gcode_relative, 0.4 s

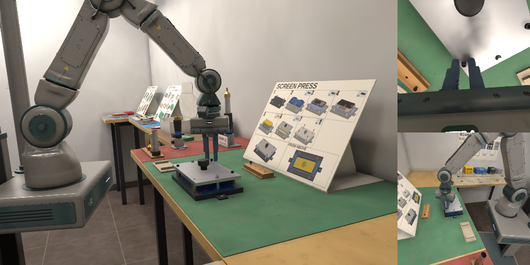R 505 53 59, 0 0 -100, -98 19 0, 14. Base. Camera 430 -882 283, 4 99 -16, 100 -5 -6

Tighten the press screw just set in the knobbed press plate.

G91 G1 X0.7 Y-0.3 Z-0.1 A0.0 B0.0 C50.3 S13.9
